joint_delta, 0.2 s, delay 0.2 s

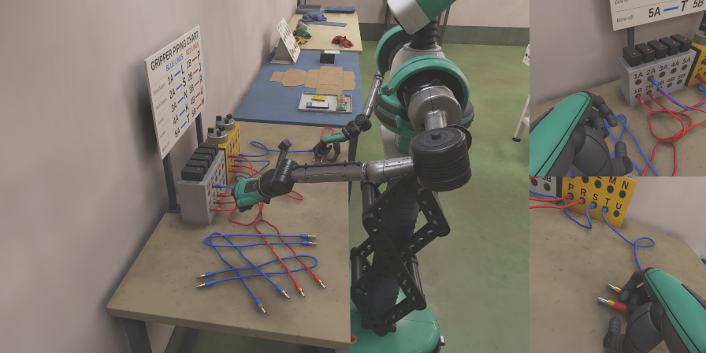R joints 15 86 -86 126 -51 -42 145, 254 -266 0, 21 30 -93, 97 -15 17, 12, tips 18 28 106, 17 68 108, 6 43 74, -10 40 66, -22 39 60. L joints 70 92 -91 111 107 -26 11, 433 322 180, -1 -50 -87, -100 3 -1, 13, tips 18 -27 106, 17 -67 108, 6 -43 74, -10 -40 66, -22 -39 59. Torso joints 390. Base. Camera 240 1204 818, 15 -84 -53, -98 -18 0

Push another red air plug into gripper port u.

R493516496521539517477501t499498501i500500500m500500500r500500500l500500499 L500500500500499500501501t500500500i500500500m500500500r500500500l500500500 B500500500
